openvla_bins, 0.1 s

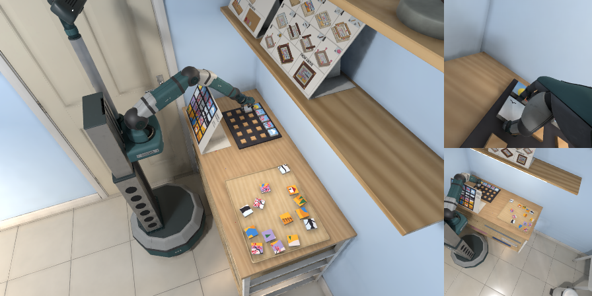R 175 -271 1795, -1 50 87, 94 -29 17, 30, tips 16 16 125, 15 77 125, 6 45 66. Base. Camera 1227, -6 -65 -76

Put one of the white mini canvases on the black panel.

128 128 128 128 128 128 84 128 126 128 128 130 128 128 128 128 128 128 128
